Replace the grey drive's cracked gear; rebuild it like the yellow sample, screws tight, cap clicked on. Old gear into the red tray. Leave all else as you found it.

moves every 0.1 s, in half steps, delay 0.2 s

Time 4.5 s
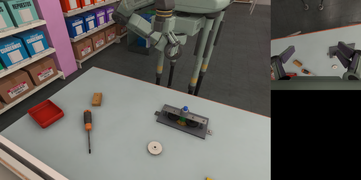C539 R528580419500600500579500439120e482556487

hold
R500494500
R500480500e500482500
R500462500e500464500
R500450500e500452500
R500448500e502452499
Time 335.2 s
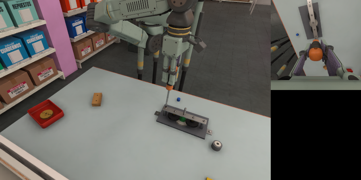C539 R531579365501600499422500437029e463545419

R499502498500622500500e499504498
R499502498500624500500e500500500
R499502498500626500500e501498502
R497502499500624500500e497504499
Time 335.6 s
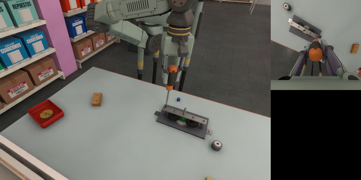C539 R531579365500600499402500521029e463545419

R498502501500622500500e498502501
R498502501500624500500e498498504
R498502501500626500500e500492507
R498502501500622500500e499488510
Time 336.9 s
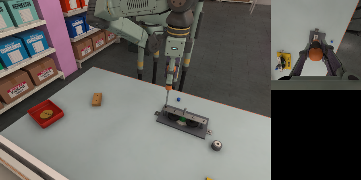C539 R530578366499600500528500596029e464541421

R501500497500382500500
R501502497500378500500
R502500499500376500500e502530477
R504500500500374500500e502514489
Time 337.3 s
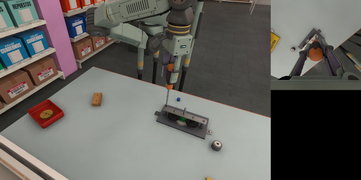C539 R530577365500600499455501589029e463551415

R502500499500378500500e502502496
R503500501500378500500e502500499
R503498501500378500500e501502497
R503500501500378500500e502498499
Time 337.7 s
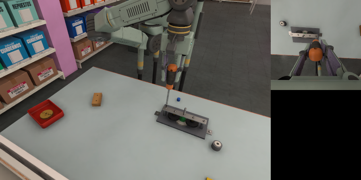C539 R531577365500600499402501521029e463553413

R501500502500376500500e500500500
R501500502500378500500e501504497
R501498502500374500500e501498502
R501500502500374500500e500492504
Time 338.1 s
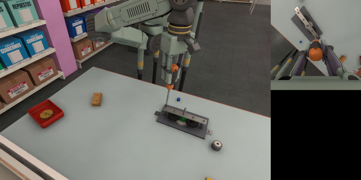C539 R531577365501600500421500439029e463553413

R499500503500378500500e500500500
R499500503500374500500e498500501
R499500503500376500500e500500500
R499498503500376500500e500500500
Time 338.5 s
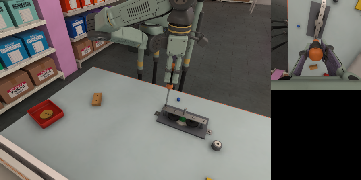C539 R531577366501600500498500400029e463553413

R499498503500376500500e499498503
R498500501500378500500e500502500
R497500499500378500500e499504498
R497500499500382500500e498496504
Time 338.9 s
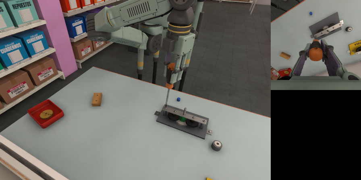C539 R531577366500600500575500434029e463552413

R498506501500426500500e498490508
R498512501500480500500
R500510500500542500500
R502504499500594500500e499474517
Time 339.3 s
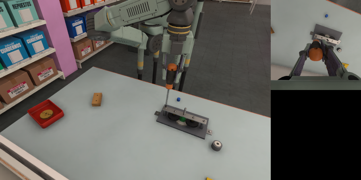C539 R531579366500600500598500482029e463552414

R502502499499620503500
R502502499501624502500e505472518
R501502497500622500500e503484512
R501502497500624500500e501496502
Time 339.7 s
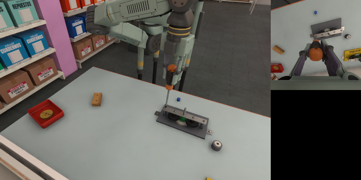C539 R531579366500600500560500420029e463546418

R501502497500624500500e501502497
R502502499501624502500e500500500
R501502497500624500500e501498502
R499502498500624500500e499502498
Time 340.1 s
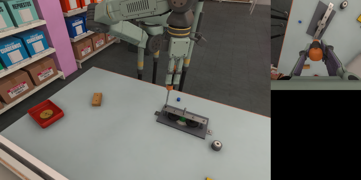C539 R531579366501600500476500403029e463545419

R499502498500622500500e498506497
R499502498500624500500e500498500
R499502498500622500500e500500500
R499502498500622500500e501504497
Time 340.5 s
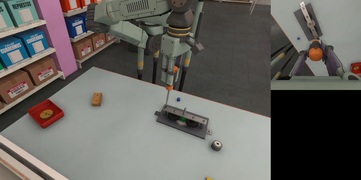C539 R531579365501600499410500457029e463545419

R499502498500622500500e500500500
R497502499500626500500e498500501
R498502501500624500500e498498504
R498502501500622500500e500494507
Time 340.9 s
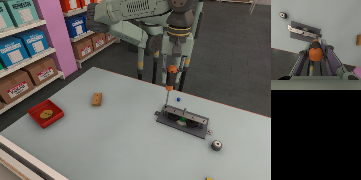C539 R531579365500600499409500542029e463545419

R498502501500624500500e499498503
R498502501500622500500e499496503
R498502501500622500500e502484511
R498502501500618500500e501490509
